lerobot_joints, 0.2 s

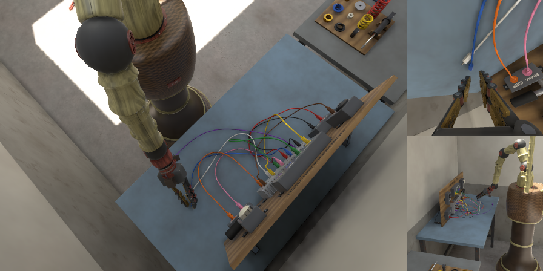R joints 27 28 79 61 -30 -38 35, 624 -209 57, 75 -4 -67, 35 87 34, 24. Torso joints 417. Base. Camera 679 -134 1046, -25 12 -96, 55 83 -4
{"j1.pos": 27.3, "j2.pos": 28.2, "j3.pos": 78.9, "j4.pos": 61.2, "j5.pos": -30.0, "j6.pos": -38.1, "j7.pos": 35.0, "grip.pos": 18, "t1.pos": 417.1, "forward.pos": 0.0, "left.pos": 0.0, "turn_left.pos": 0.0}

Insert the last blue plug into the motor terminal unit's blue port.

{"j1.pos": 25.9, "j2.pos": 28.0, "j3.pos": 77.7, "j4.pos": 61.9, "j5.pos": -27.8, "j6.pos": -33.6, "j7.pos": 37.0, "grip.pos": 18, "t1.pos": 417.1, "forward.pos": 0.0, "left.pos": 0.0, "turn_left.pos": 0.0}
